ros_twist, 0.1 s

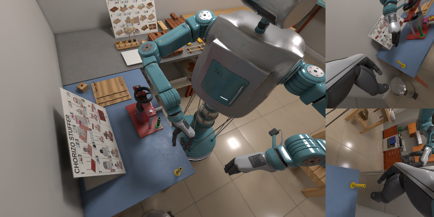R 491 55 206, 45 20 -87, -40 92 0, 19, tips 15 23 125, 15 70 125, 6 44 74. L 443 261 277, 7 6 -100, -79 61 -2, 19, tips 15 -23 124, 16 -70 125, 6 -44 74. Base. Camera 754 120 840, -45 -33 -83, -70 71 10

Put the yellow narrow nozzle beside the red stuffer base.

right_twist: {linear: {x: 0.018, y: 0.126, z: -0.179}, angular: {x: 0.00, y: 0.00, z: 0.00}}
right_gripper: {position: 0.018}
right_thumb: {thumb_x: 0.000, thumb_y: 0.000, thumb_z: 0.000}
right_index: {index_x: 0.000, index_y: 0.000, index_z: 0.000}
right_middle: {middle_x: 0.000, middle_y: 0.000, middle_z: 0.000}
left_twist: {linear: {x: 0.014, y: 0.188, z: 0.067}, angular: {x: -0.14, y: 0.17, z: 0.56}}
left_gripper: {position: 0.018}
left_thumb: {thumb_x: 0.000, thumb_y: 0.000, thumb_z: 0.000}
left_index: {index_x: 0.000, index_y: 0.000, index_z: 0.000}
left_middle: {middle_x: 0.000, middle_y: 0.000, middle_z: 0.000}
cmd_vel: {linear: {x: 0.000, y: 0.000}, angular: {z: 0.00}}
